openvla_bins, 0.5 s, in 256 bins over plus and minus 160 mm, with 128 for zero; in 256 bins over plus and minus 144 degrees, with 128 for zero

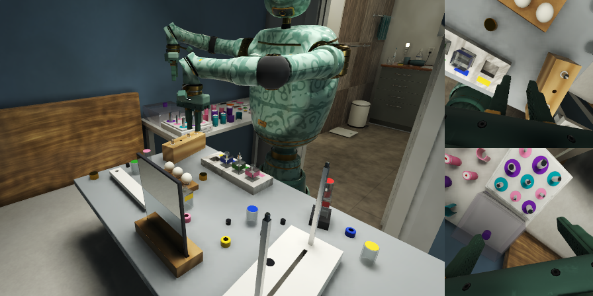R -245 -371 1362, -1 91 41, 8 41 -91, 110. L -103 -76 947, -2 91 40, -86 -22 45, 26. Base. Camera 1275, 2 -91 -41

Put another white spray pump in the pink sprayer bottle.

128 128 128 128 128 128 255 65 124 165 128 128 128 59 128 128 128
